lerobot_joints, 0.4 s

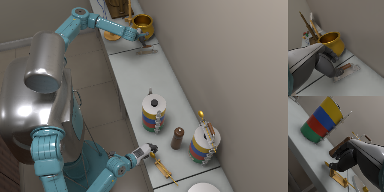R joints 6 48 -23 130 17 -40 23, 464 -192 62, 43 15 -89, 78 44 45, 22, tips 15 28 125, 21 65 125, 4 65 125. L joints 74 70 -78 97 36 -81 133, 546 521 103, 43 0 -90, 0 -100 0, 33, tips 15 -23 124, 21 -70 125, 4 -71 125. Torso joints 276. Base. Camera 355 -643 1247, 9 55 -83, 99 -15 1
{"right_j1.pos": 5.9, "right_j2.pos": 47.7, "right_j3.pos": -22.8, "right_j4.pos": 129.9, "right_j5.pos": 16.7, "right_j6.pos": -40.1, "right_j7.pos": 23.4, "right_grip.pos": 23, "right_thumb_x.pos": 14.8, "right_thumb_y.pos": 28.3, "right_thumb_z.pos": 124.6, "right_index_x.pos": 21.1, "right_index_y.pos": 64.9, "right_index_z.pos": 125.2, "right_middle_x.pos": 4.2, "right_middle_y.pos": 65.5, "right_middle_z.pos": 125.4, "left_j1.pos": 74.4, "left_j2.pos": 70.4, "left_j3.pos": -78.2, "left_j4.pos": 97.4, "left_j5.pos": 36.3, "left_j6.pos": -80.9, "left_j7.pos": 133.4, "left_grip.pos": 35, "left_thumb_x.pos": 15.3, "left_thumb_y.pos": -22.5, "left_thumb_z.pos": 124.2, "left_index_x.pos": 21.0, "left_index_y.pos": -70.4, "left_index_z.pos": 125.3, "left_middle_x.pos": 4.1, "left_middle_y.pos": -71.2, "left_middle_z.pos": 125.2, "t1.pos": 275.6, "forward.pos": 0.0, "left.pos": 0.0, "turn_left.pos": 0.0}

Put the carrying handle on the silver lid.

{"right_j1.pos": 5.8, "right_j2.pos": 47.7, "right_j3.pos": -22.8, "right_j4.pos": 129.9, "right_j5.pos": 16.7, "right_j6.pos": -40.1, "right_j7.pos": 23.4, "right_grip.pos": 23, "right_thumb_x.pos": 14.8, "right_thumb_y.pos": 27.6, "right_thumb_z.pos": 124.3, "right_index_x.pos": 21.0, "right_index_y.pos": 64.8, "right_index_z.pos": 125.4, "right_middle_x.pos": 4.2, "right_middle_y.pos": 64.6, "right_middle_z.pos": 124.9, "left_j1.pos": 73.0, "left_j2.pos": 67.4, "left_j3.pos": -78.6, "left_j4.pos": 93.1, "left_j5.pos": 35.2, "left_j6.pos": -79.0, "left_j7.pos": 133.4, "left_grip.pos": 35, "left_thumb_x.pos": 15.2, "left_thumb_y.pos": -22.2, "left_thumb_z.pos": 124.3, "left_index_x.pos": 21.1, "left_index_y.pos": -70.6, "left_index_z.pos": 125.4, "left_middle_x.pos": 4.1, "left_middle_y.pos": -71.4, "left_middle_z.pos": 125.2, "t1.pos": 275.6, "forward.pos": 0.1, "left.pos": 0.2, "turn_left.pos": 0.0}
